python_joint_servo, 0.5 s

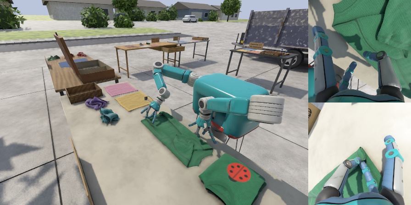R joints 93 74 -96 133 -142 61 92, 503 -237 33, 70 9 -71, -70 -9 -71, 0, tips 0 -5 125, 75 0 122, 0 8 124, -75 0 122. L joints 118 47 -96 132 -75 65 110, 303 97 47, 0 0 -100, 99 14 0, 26, tips 0 20 123, 92 0 112, 0 -20 123, -93 0 111. Torso joints 297. Base. Camera 861 562 640, -40 -78 -49, -89 46 -1
right.servo_j([1.626, 1.300, -1.674, 2.322, -2.482, 1.059, 1.608])
right.gripper.move(0.000)
right.move_thumb(0.000, -0.005, 0.125)
right.move_index(0.075, 0.000, 0.122)
right.move_middle(0.000, 0.008, 0.124)
right.move_ring(-0.075, 0.000, 0.122)
left.servo_j([2.062, 0.828, -1.673, 2.298, -1.309, 1.130, 1.912])
left.gripper.move(0.026)
left.move_thumb(0.000, 0.020, 0.123)
left.move_index(0.092, 0.000, 0.112)
left.move_middle(0.000, -0.020, 0.123)
left.move_ring(-0.093, 0.000, 0.111)
torso.move(0.297)
base.move(0.000, 0.000, 0.000)

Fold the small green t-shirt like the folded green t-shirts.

right.servo_j([1.639, 1.311, -1.701, 2.353, -2.502, 1.065, 1.635])
right.move_thumb(0.000, 0.013, 0.114)
right.move_middle(0.000, -0.016, 0.109)
left.move_index(0.096, 0.000, 0.108)
left.move_ring(-0.096, 0.000, 0.108)
